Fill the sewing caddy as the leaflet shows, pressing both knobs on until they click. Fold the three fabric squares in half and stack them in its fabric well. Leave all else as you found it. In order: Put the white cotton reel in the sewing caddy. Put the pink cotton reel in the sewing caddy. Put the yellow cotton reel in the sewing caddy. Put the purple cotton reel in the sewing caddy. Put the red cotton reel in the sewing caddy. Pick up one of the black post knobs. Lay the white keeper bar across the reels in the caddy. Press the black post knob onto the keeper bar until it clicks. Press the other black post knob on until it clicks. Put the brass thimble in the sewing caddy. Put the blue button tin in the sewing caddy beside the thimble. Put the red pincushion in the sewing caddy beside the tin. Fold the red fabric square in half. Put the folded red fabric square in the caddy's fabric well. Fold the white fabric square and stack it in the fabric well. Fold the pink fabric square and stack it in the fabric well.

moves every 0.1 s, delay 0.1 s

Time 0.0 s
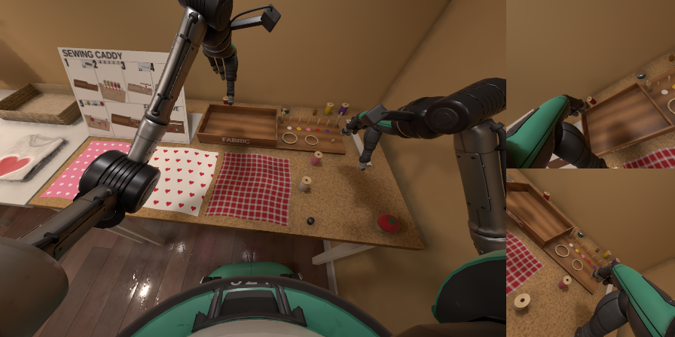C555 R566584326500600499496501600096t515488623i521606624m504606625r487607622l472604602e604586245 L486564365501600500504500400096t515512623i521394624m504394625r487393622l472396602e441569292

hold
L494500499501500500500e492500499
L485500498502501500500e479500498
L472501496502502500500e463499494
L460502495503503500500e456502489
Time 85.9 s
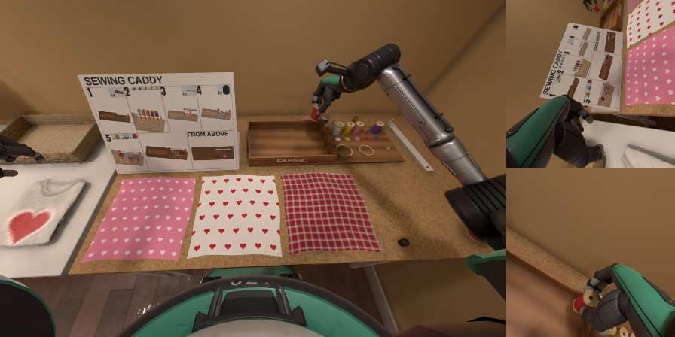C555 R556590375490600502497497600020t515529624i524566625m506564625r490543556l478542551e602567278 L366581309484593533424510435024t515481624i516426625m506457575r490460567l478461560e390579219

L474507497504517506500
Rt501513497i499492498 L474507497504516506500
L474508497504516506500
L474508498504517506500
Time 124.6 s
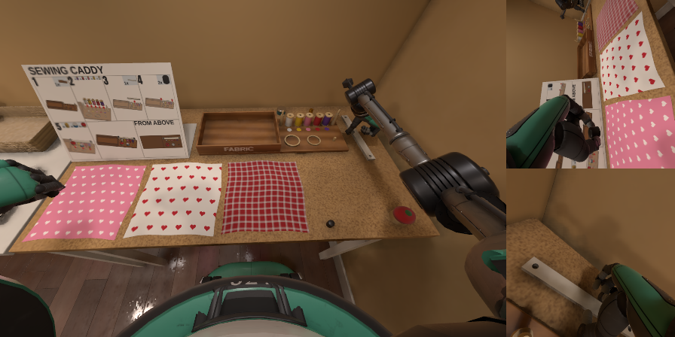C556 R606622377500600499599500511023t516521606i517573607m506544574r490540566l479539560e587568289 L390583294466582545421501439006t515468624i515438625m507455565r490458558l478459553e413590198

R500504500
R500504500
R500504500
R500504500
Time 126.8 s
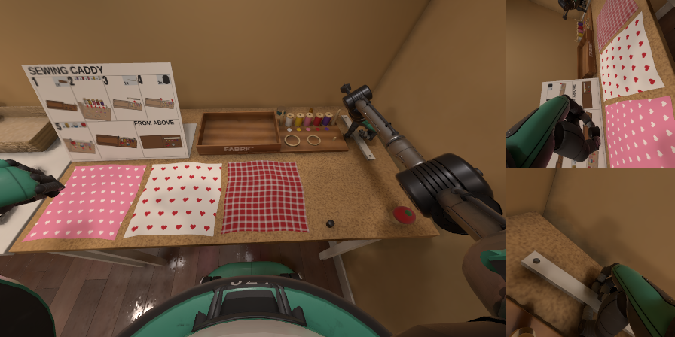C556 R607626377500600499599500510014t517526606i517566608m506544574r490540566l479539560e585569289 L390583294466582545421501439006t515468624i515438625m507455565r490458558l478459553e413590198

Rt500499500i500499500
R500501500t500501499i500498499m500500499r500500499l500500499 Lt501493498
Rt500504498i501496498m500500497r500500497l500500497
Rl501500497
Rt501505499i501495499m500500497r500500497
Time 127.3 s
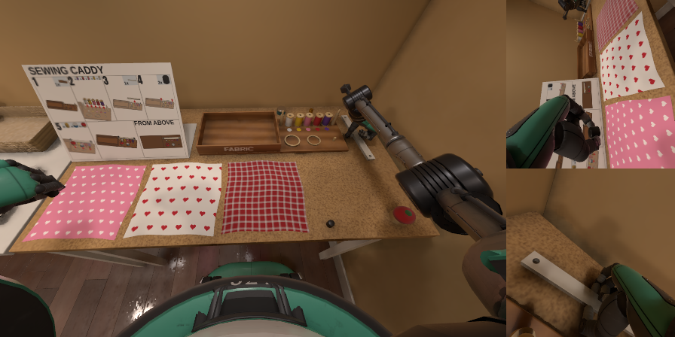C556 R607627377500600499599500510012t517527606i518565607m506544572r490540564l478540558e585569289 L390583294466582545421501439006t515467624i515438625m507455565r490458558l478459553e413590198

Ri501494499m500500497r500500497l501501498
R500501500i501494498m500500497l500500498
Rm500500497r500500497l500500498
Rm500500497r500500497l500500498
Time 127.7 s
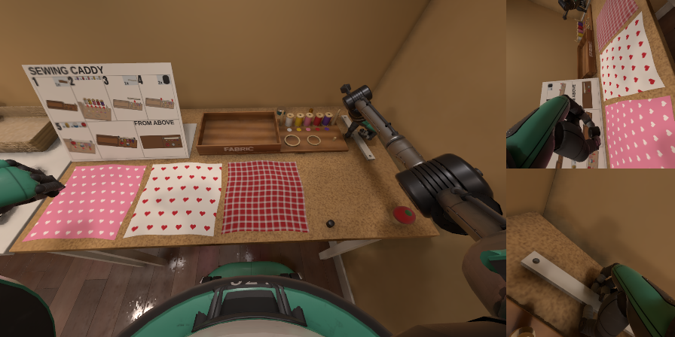C555 R607626377500600499599500510012t518528606i518565608m506544568r490540561l479540555e585569289 L390583294466582545421501439006t515467624i515438625m507455565r490458558l478459553e413590198

hold
Rt500504498m500500497r500501497l500501498
hold
hold
Rm500501498r499501499l500501499
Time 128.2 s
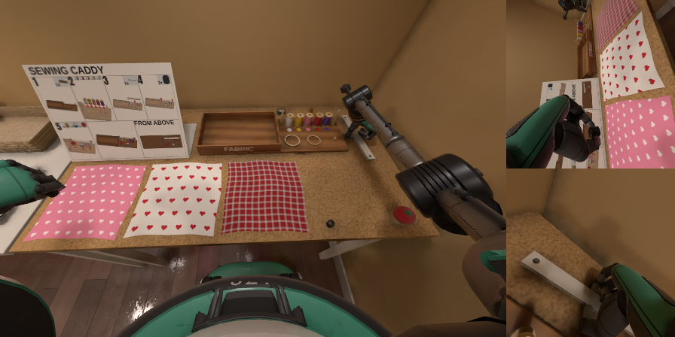C555 R607626377500600499599500511012t518528606i518565608m506544564r490541557l479541552e585569289 L390583294466582545421501439006t515467624i515438625m507455565r490458558l478459553e413590198

hold
hold
Rr500502499l500500499
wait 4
R500498500
R500495500
R501493501
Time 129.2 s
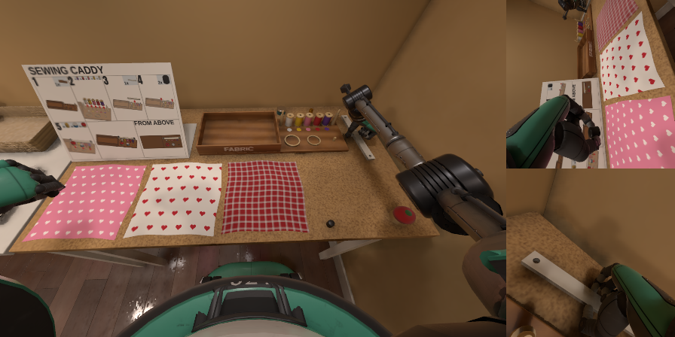C556 R606626377500600499599500511012t518528606i518565608m506545563r490543556l478542551e585569289 L390583294466583545421501439006t515467624i515438625m507455565r490458558l478459553e413590198

R501492500
R500492500
R500492500
R500492500
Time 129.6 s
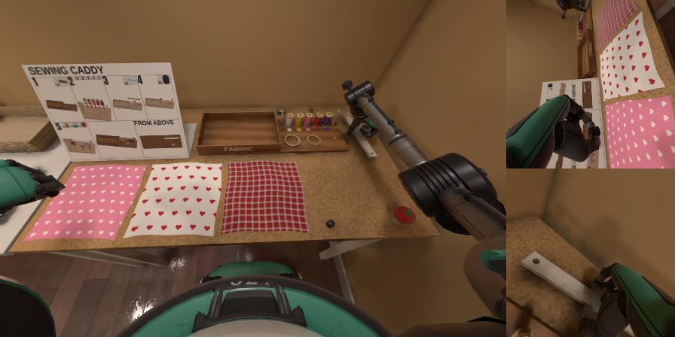C556 R606623377500600499599500511012t518528606i518565608m506545563r490543556l478542551e586568289 L390583294466582545421501439006t515467624i515438625m507455565r490458558l478459553e413590198

R500493499
R500496499
hold
hold
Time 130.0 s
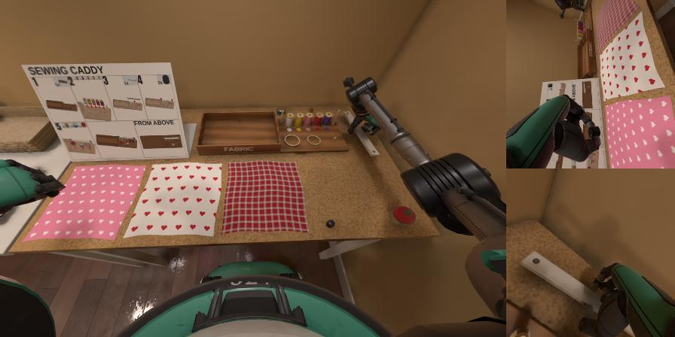C556 R607621377500600499599500510012t518528606i518565608m506545563r490543556l478542551e587568289 L390583294466582545421501439006t515467624i515438625m507455565r490458558l478459553e413590198

R500496500
R500491500
R500485500
R500481500
R500480500
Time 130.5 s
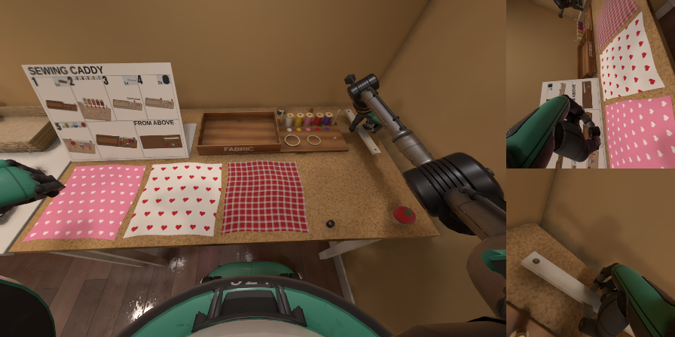C556 R607617377500600499599500510012t518528606i518565608m506545563r490543556l478542551e588567289 L390583294466582545421501439006t515467624i515438625m507455565r490458558l478459553e413590198

R501480500
R500480500
R500480500
R500480500
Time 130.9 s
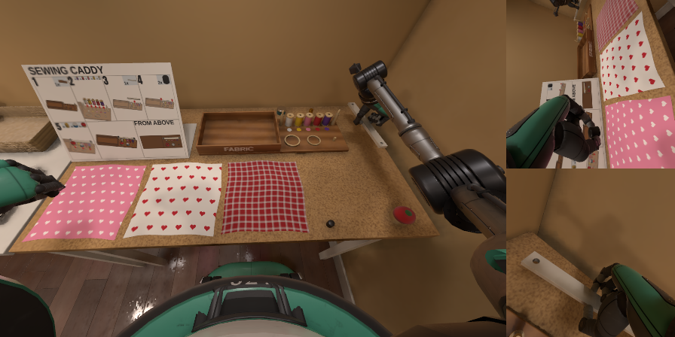C556 R607609377500600500599500510012t518528606i518565608m506545563r490543556l478542551e589565289 L390583294466582545421501439006t515467624i515438625m507455565r490458558l478459553e413590198

R500480500
R500484499
R500489499
R500494500
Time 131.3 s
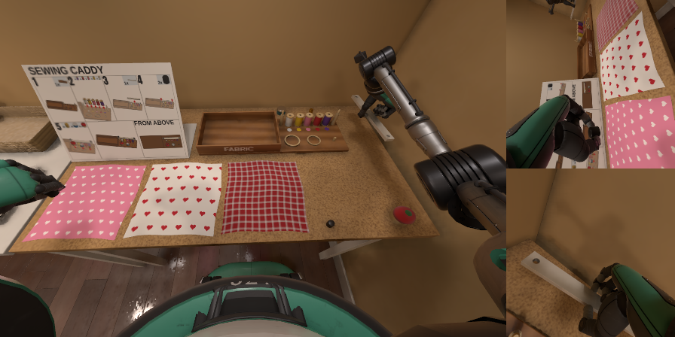C556 R607601377500600499599500511012t518528606i518565608m506545563r490543556l478542551e590563290 L390583294466582545421501439006t515467624i515438625m507455565r490458558l478459553e413590198

hold
hold
hold
R497499500500497500500
R493499501500493500500
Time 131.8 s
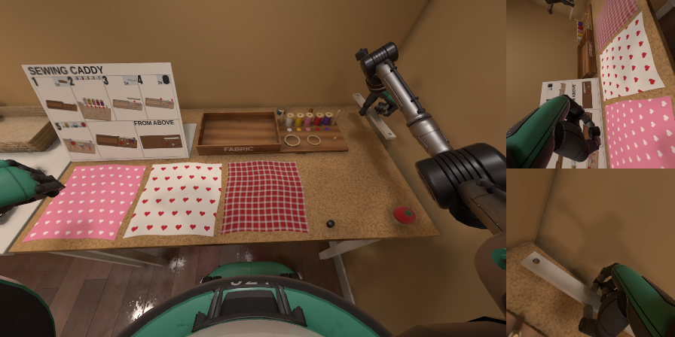C556 R607599377500600499599500511012t518528606i518565608m506545563r490543556l478542551e590562290 L390583294466583545421501439006t515467624i515438625m507455565r490458558l478459553e413590198

R489499502500490500500
R487500503500487500500
R485499504500486501500
R484499504500486501500e506501495
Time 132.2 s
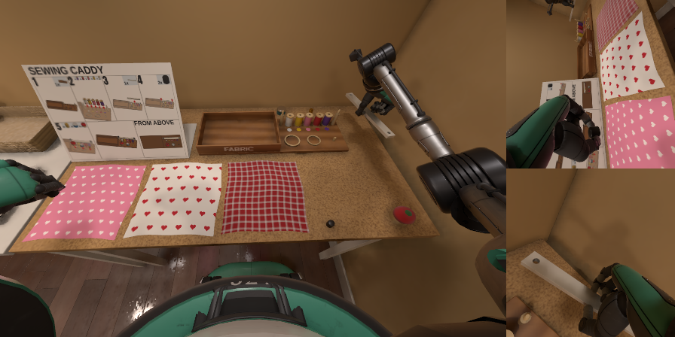C556 R602599378500600499597500524012t518528606i518565608m506545563r490543556l478542551e592564288 L390583294466583545421501439006t515467624i515438625m507455565r490458558l478459553e413590198

R485499504501486500500
R485499504501485500500
R485499504500485500500
R485499504500486500500
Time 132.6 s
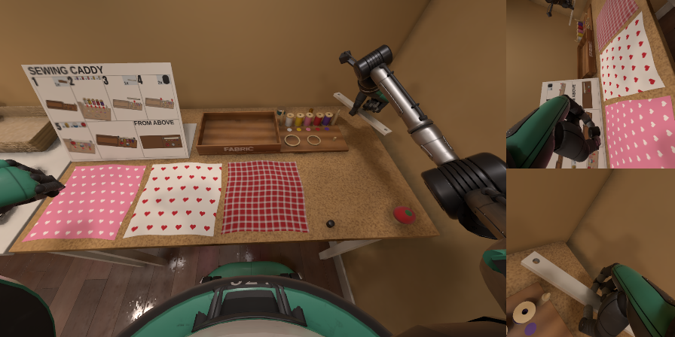C556 R596599380500600500590500545012t518528606i518565608m506545563r490543556l478542551e594565286 L390583294466583545421501439006t515467624i515438625m507455565r490458558l478459553e413590198

R485499504500486500500
R485499504500486501500
R485499504500486501500
R485499504500486500500
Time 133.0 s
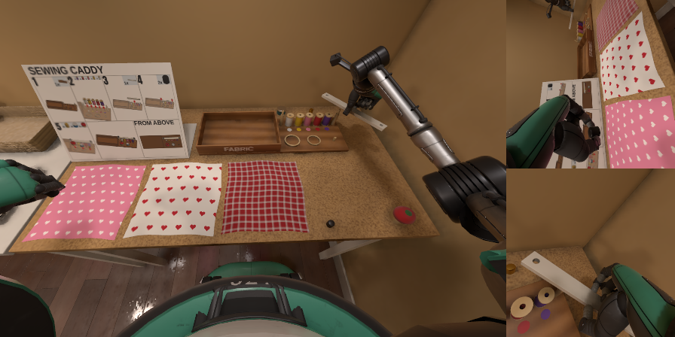C556 R589599382500600499578501562012t518528606i518565608m506545563r490543556l478542551e595566285 L390583294466583545421501439006t515467624i515438625m507455565r490458558l478459553e413590198

R484499504500485500500
R485499504500486500500
R485499504501486500500
R485499504501486501500
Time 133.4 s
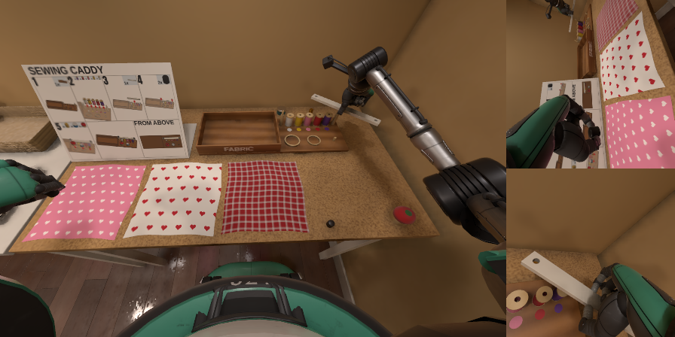C556 R583599383500600499563501578012t518528606i518565608m506545563r490543556l478542551e595566285 L390583294466582545421501439006t515467624i515438625m507455565r490458558l478459553e413590198

R485499503500486501500
R485498503500486500500
R484499504500485500500
R484499504500485501500
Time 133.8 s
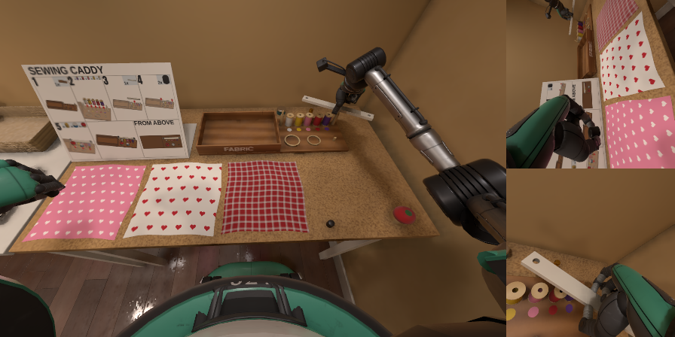C556 R576598385500600499545501589012t518528606i518565608m506545563r490543556l478542551e595566285 L390583294466582545421501439006t515467624i515438625m507455565r490458558l478459553e413590198

R485499504500486500500
R486498504501486500500
R485499504501486501500
R485499504500486501500
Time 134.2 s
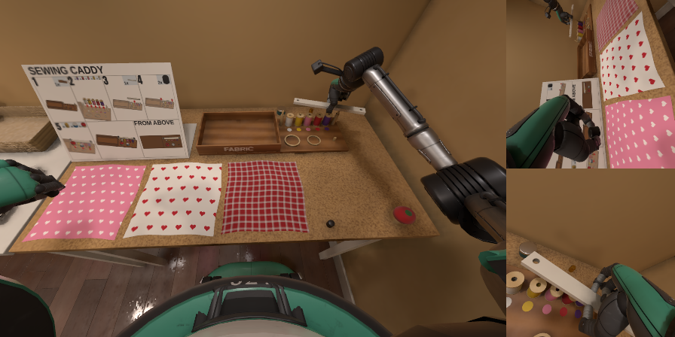C556 R569598387500600499525501597012t518528606i518565608m506545563r490543556l478542551e594566285 L390583294466582545421501439006t515467624i515438625m507455565r490458558l478459553e413590198

R485499504500486500500e499496504
R485499504500486500500
R486504505500489500500
R486508507501492500500
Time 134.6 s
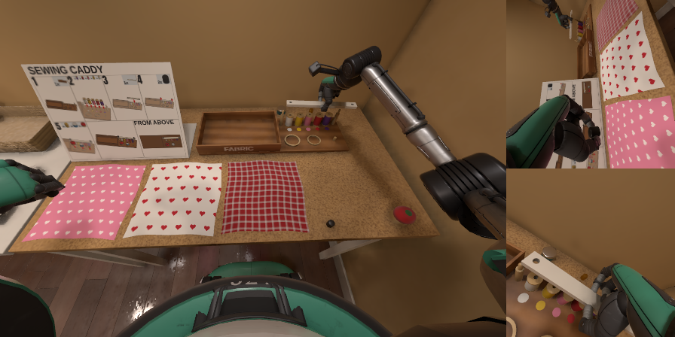C556 R563598388500600499504501600012t518528606i518565608m506545563r490543556l478542551e593565287 L390583293466583545421501439006t515467624i515438625m507455565r490458558l478459553e413590198

R489511506
R493511505500498500500
R497507503
hold
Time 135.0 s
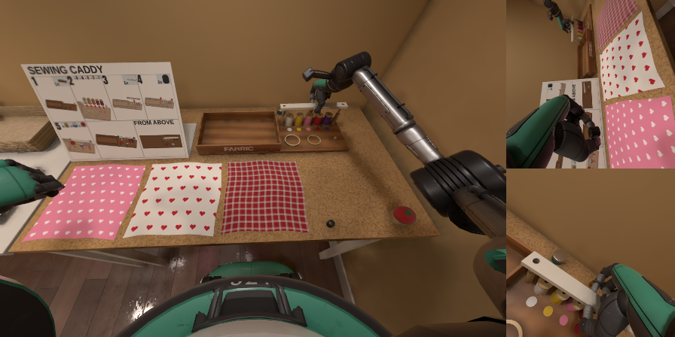C556 R558602391500600499496501600012t518528606i518565608m506545563r490543556l478542551e590566289 L390583294466582545421501439006t515467624i515438625m507455565r490458558l478459553e413590198

hold
hold
R500500500
R500501500
R500503500
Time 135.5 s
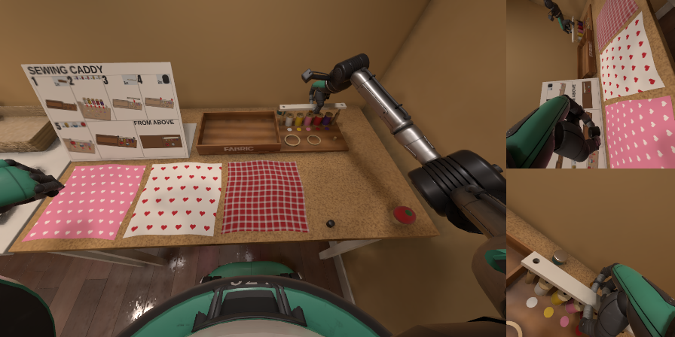C556 R558603391500600499496501600012t518528606i518565608m506545563r490543556l478542551e589566289 L390583294466582545421501439006t515467624i515438625m507455565r490458558l478459553e413590198

R500503500
R500503500
R500502500
R499503500
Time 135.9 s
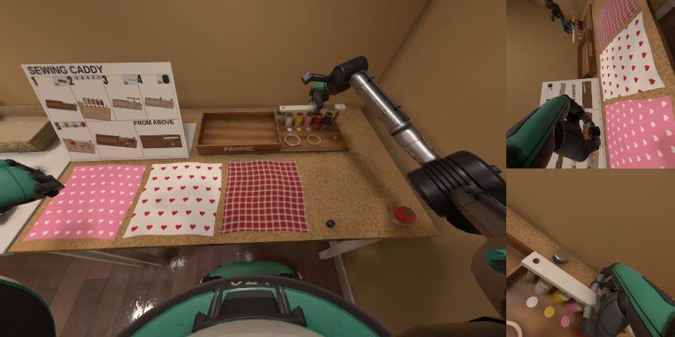C556 R558604391500600499496501600012t518528606i518565608m506545563r490543556l478542551e589566289 L390583294466582545421501439006t515467624i515438625m507455565r490458558l478459553e413590198

R499503500
R500503500
R500502500
R500502500
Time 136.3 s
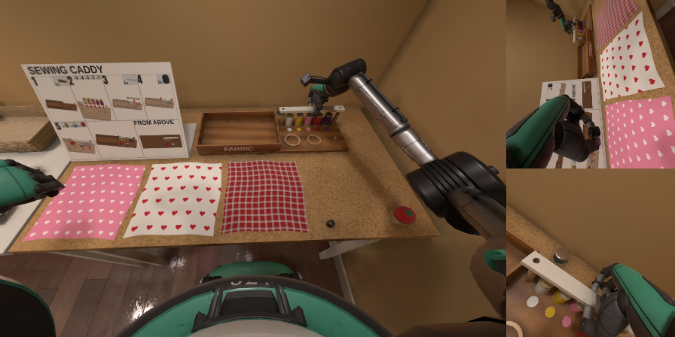C556 R558606392500600499496501600012t518528606i518565608m506545563r490543556l478542551e589567288 L390583294466582545421501439006t515467624i515438625m507455565r490458558l478459553e413590198

R500503500
hold
hold
hold
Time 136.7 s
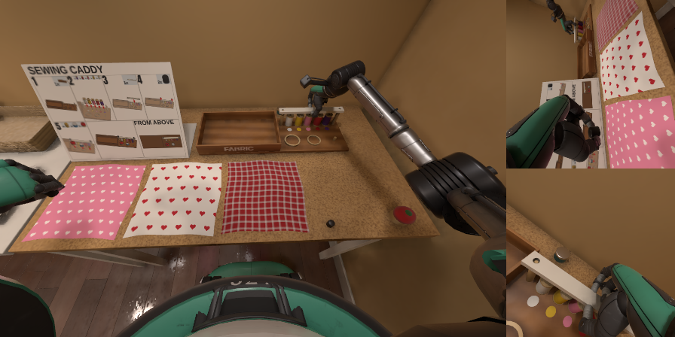C556 R558607392500600499496501600012t518528606i518565608m506545563r490543556l478542551e589567288 L390583294466582545421501439006t515467624i515438625m507455565r490458558l478459553e413590198

R500500500
R500501500
R500502500
R500503500
hold
R500502500
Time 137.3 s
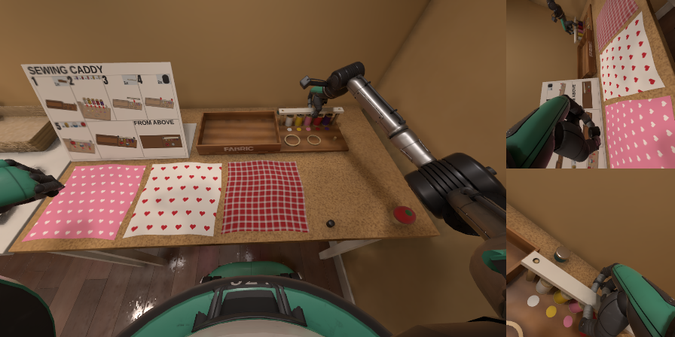C556 R558608392500600499496501600012t518528606i518565608m506545563r490543556l478542551e589567288 L390583294466582545421501439006t515467624i515438625m507455565r490458558l478459553e413590198

R500502500
R500503500
R500503500
R500502500
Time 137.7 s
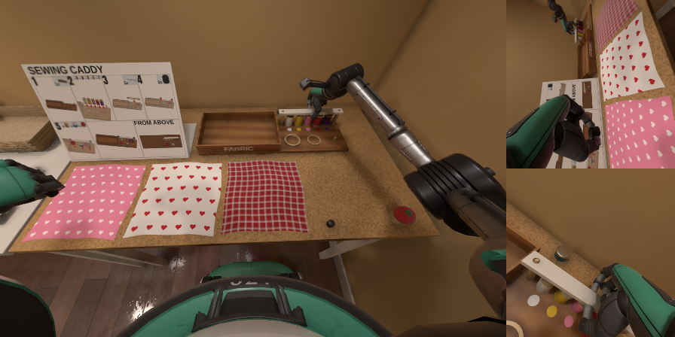C556 R558609392500600499496501600012t518528606i518565608m506545563r490543556l478542551e588568288 L390583294466582545421501439006t515467624i515438625m507455565r490458558l478459553e413590198

R500502500
R500502500
R500502500
R500500500
